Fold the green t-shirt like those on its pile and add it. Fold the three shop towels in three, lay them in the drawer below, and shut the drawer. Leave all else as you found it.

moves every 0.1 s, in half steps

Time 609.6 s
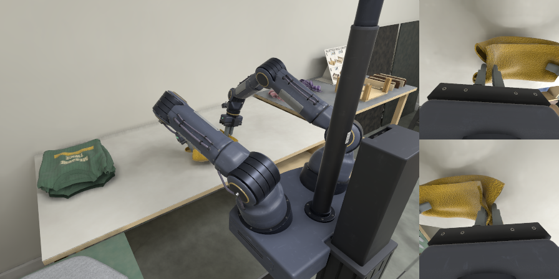C530 R522675546479597487582525552011e557574493 L482675520521597513581475552013e469584441

B465443499
B464441499
B462438500
B462439500
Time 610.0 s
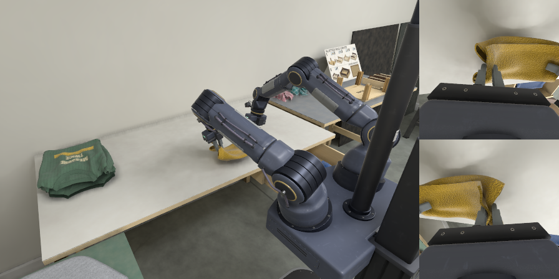C530 R553675547479597487582525552011e587574494 L513675521521597513582475552013e499585442

B462439499
B463439499
B463439499
B464441499
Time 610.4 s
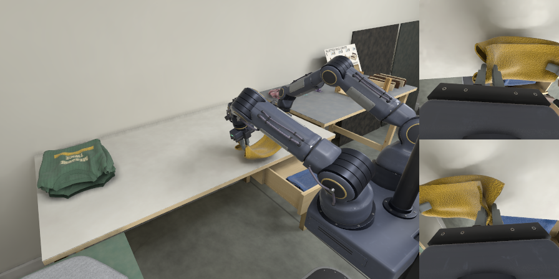C530 R585675548479597487582525552011e619574495 L545675523521597513582475552013e531585443

B464442499
B465444500
B468449499
B470452499
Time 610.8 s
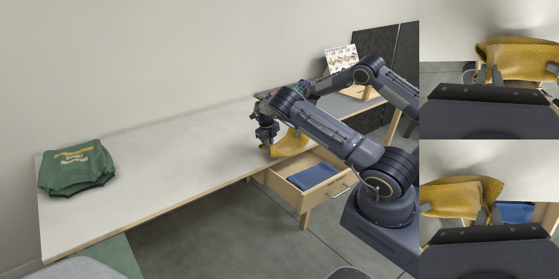C530 R613674549479597487582525552011e648574496 L573674523521597513582475552013e560585444

B473455500
B475458500
B477463499
B480467499
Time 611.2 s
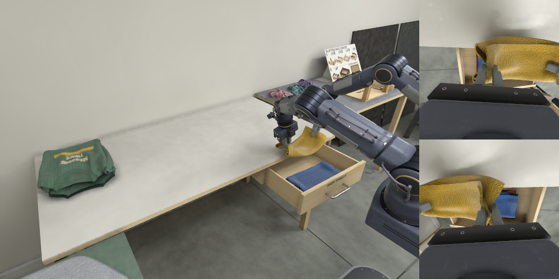C530 R634675549479597487582525552011e670574497 L594675524521597513582475552013e581585445

B484474500
B487480500
B490485500
B494490500
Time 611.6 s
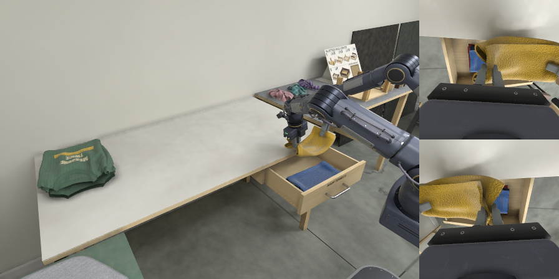C530 R644675550479597487582525552011e681574497 L604675524521597513582475552013e592585445

hold
hold
hold
hold
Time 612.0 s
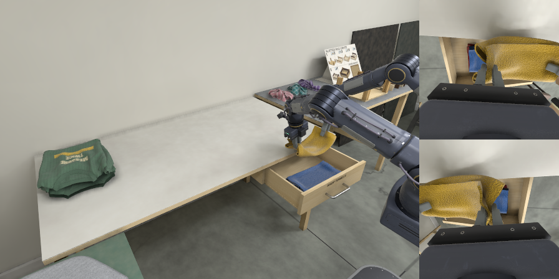C530 R644675550479597487582525552011e682574497 L604675524521597513582475552013e594585445

hold
hold
hold
R506500489501500498500 L504500488499500502500
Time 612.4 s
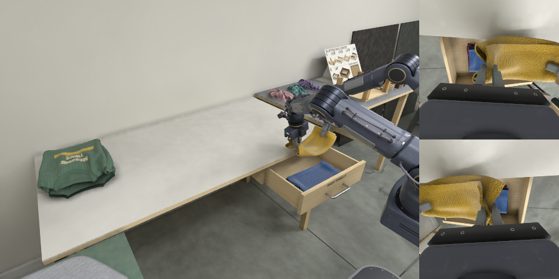C530 R644675549479597487582525552011e682574497 L604675524521597513582475552013e594585445

R510500477 L509500479
R512502471502500497500 L512502471499500504500
R512506471502500497500 L513508470498500506500
R511512473502500494500 L512512471496500505500
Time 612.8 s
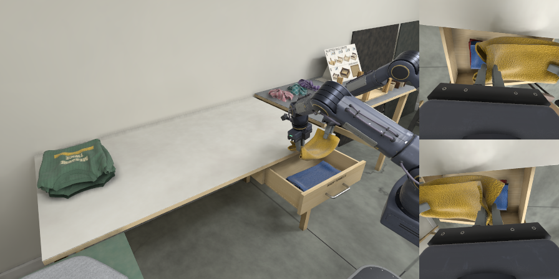C530 R647676544481598488582522552011e682571494 L606676518518598512583478552013e594581443

R511518473502500494500 L512518474496500505500
R511524476504500495500 L511522476496500505500
R512530479505500494500 L512528479498500506500
R512540481505500491500 L511540483497502508500
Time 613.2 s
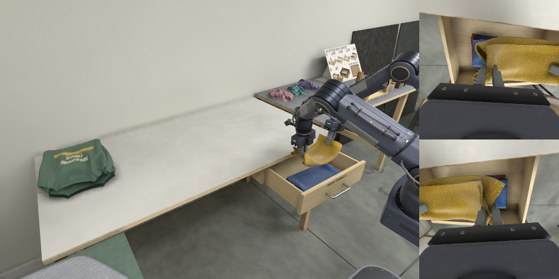C530 R649682539486599491583516553011e679571491 L609682514514599509583483553013e595580443

R511550486505500491500 L511550486494500508500
R507554491505500494500 L507556491494500508500
R505556494504500495500e476542502 L505556494497500508500
R502556497504500495500 L502556497498500506500
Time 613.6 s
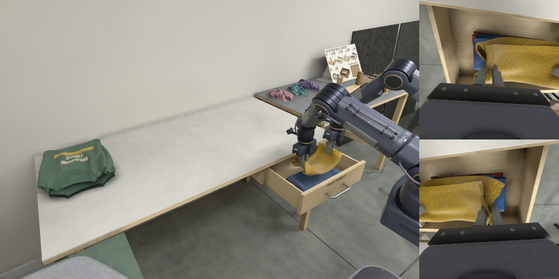C530 R650695537491599494584511553011e675577490 L610695512509599505584489553013e597584449

R501554498504500495500 L500554497499500504500
R501550498502502497500 L501550498499500504500
R501548498502502497500 L502548497498500503500
R503544500502500497500 L503542500498500503500e503538515
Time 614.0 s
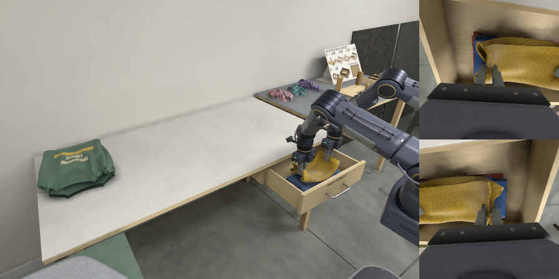C530 R650705537493600495585508553010e671586492 L610705512507600504584492553013e599592453

R501542498502500497500 L501542498499500504500
R501536498502500497500 L501536498499500504500
R503528500 L501528498
R503516500 L501516498
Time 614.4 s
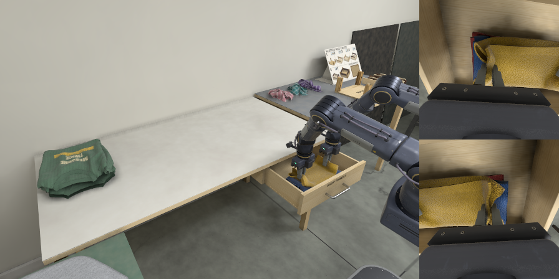C530 R650714537495600497584506553010e670593493 L610714512505600503585495553013e600598456

hold
R500498497 L501498498
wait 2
R501498498501500498500
R501498498501500498510 L501498498500500500510
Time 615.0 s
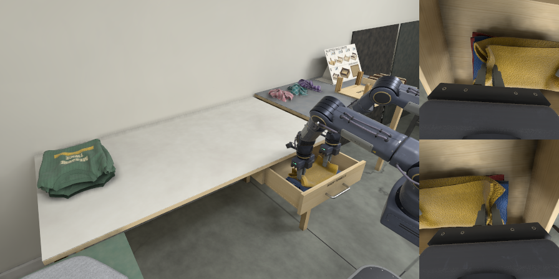C530 R650714537496600497584505553010e669594493 L610714512505600503585495553013e600598456

R501498498500500500507 L501500498500500500506
hold
hold
hold
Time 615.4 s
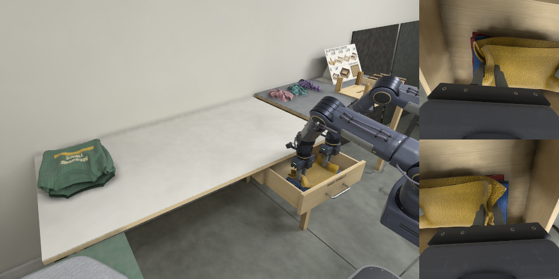C530 R650714537495600497584506553018e669594493 L610714512505600503585494553023e600599456

R501498498500500500497
hold
hold
R503500500502500501512 L501498498500500500510
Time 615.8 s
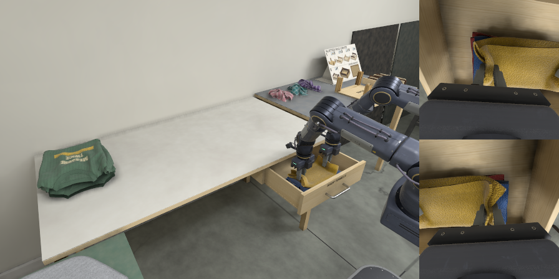C530 R650714537496600497584505554016e669594493 L610714512505600503585495553019e600599456

R504500501 L500498497
R508498503500502500521 L497498495500500500518
R511498506 L492498494
R513498505500500500529 L491498493500500500521
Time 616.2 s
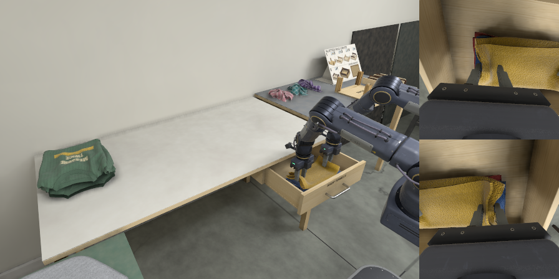C530 R652714538495600497585505553033e670594494 L608714511505600503585494553043e600598455

R513498505 L489498491
R513498505500500500511 L491498493500500500507
R513500505 L491498493
R512498504500500500503 L491498493500500500503
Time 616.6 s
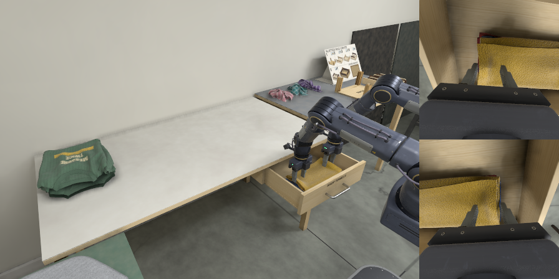C530 R654714540495600497585505553054e671593495 L606714510505600503585494553054e598598454

R510496503 L491496493
R508494503 L495492494
R508490503 L495490494
R509484505 L494484495
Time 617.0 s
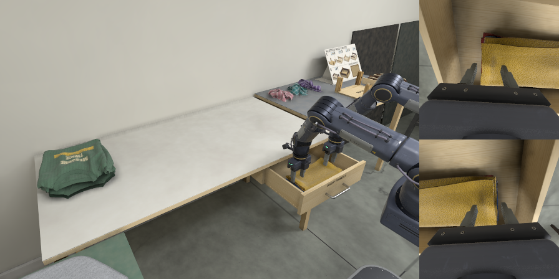C530 R656712541495600497585505553054e672592496 L604712508505600503585494553054e597597453

R509478505 L492478494
R509474502 L495474494
R507470501e499484492 L497470495
R503466500 L500466497
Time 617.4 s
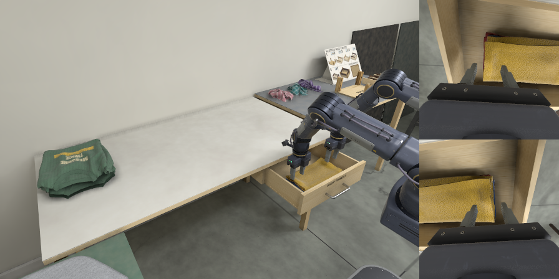C530 R657707542495600497585506553054e673588495 L603707508505600503585494553054e596593451

R503460500 L498460499
R503458500 L501458498
R501458498 L501458498
R501456498502500501500 L501456498502500501500
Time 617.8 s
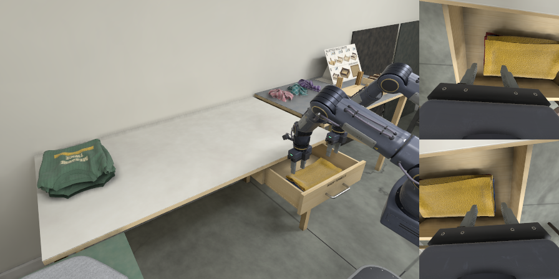C530 R657698542495600497585506553054e674582493 L603698508505600503585494553054e596587448

R502458497 L504458498
R502458494502500504500 L505458497504500501500
R503462490502500507500 L508460493506500499500e493474477
R505462487 L511462489506500499500
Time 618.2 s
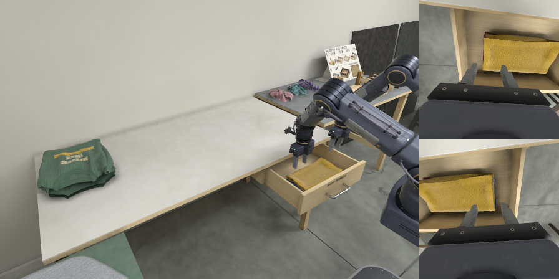C530 R658689540492600499585508553054e677574490 L604689507505600506585493553054e596580445

R506460482502498504500 L514460485506500499500
R508462481503498505500 L515460484506500499500
R510462477502500507500 L516462482506500499500
R508470481 L514472485506500499500
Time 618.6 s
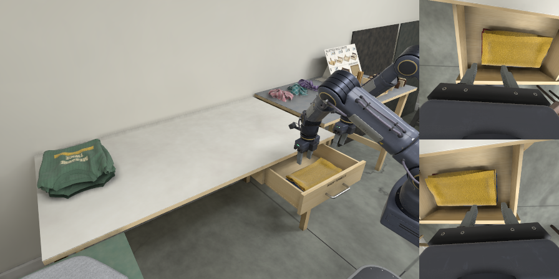C530 R659681536488599500584510554054e681565487 L607681503505599511585490552054e597572439

R505486491500500503500 L508486493
hold
hold
hold
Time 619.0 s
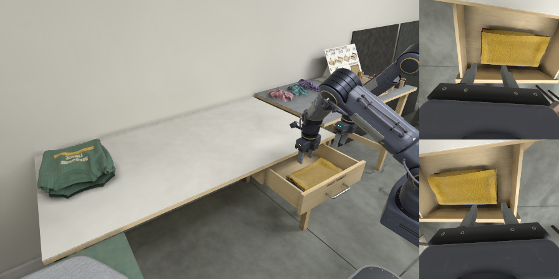C530 R659680536487599500584511554054e683563486 L607680503505599511585490552054e597570438

R502498478503500500495e491494483 L497494488
R502500461507500501489 L493490479502500501500
R502502448510500503500 L488488473503500502500
R501504443510500503481 L485488471502500504500
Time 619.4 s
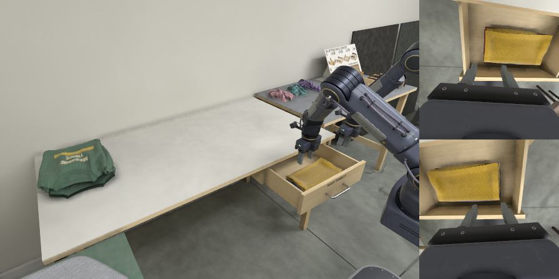C530 R660681527486599506584509554046e682559482 L605679499504599513585490552054e596567435

R500506439510502503500 L483486466502500504500
R498510435512502504487 L483486464502498504500
R494512432513500505500 L481484460503498502500
R494516432515500504491 L481482460503500502500
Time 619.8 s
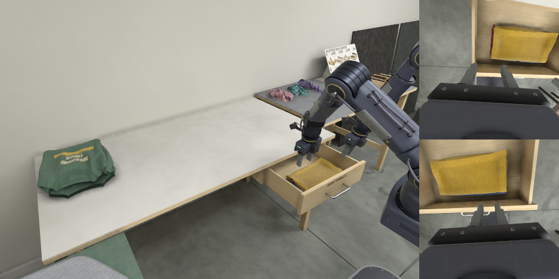C530 R659683513483597515584506554019e684555476 L601675491501599515584491553054e596562428

R490520431515500504500 L479482458502500504500
R487526432513502503493 L479482456502498504500
R484536432513502503500 L479482456503498505500
R483544434515500504491 L479482456
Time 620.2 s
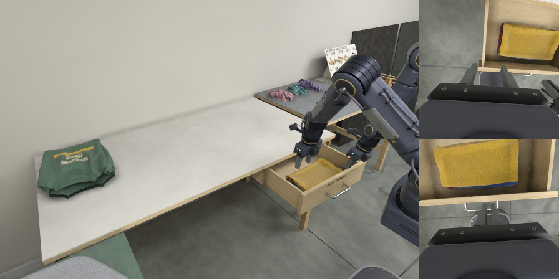C530 R656691498481595526584502554002e681557476 L596672481498599517584493553054e596556420

R483546446515502504500 L478482457502500504500
R483548464513502503500 L479482458502500504500
R486544479510500503500 L481482460502498504500
R490540490505500504500 L484484462503498502500
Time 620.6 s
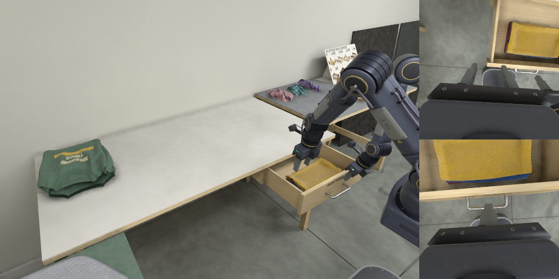C530 R652701491479592534585499553000e672568477 L592668472495598518584494554054e598552411

R493534499502500504500 L486486466503500502500
R493532502503500502500 L488486470502500504500e500490467
R494528505 L488488473
R496522505502500501500 L490490477500500503500
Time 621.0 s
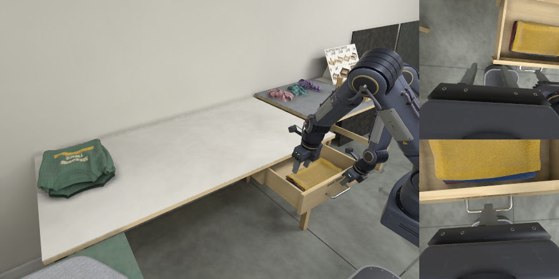C530 R650708491478591536585500553000e669576480 L588666466493598520584495554054e598549404

R499512504 L497494488
hold
R503500500
hold
R502498501
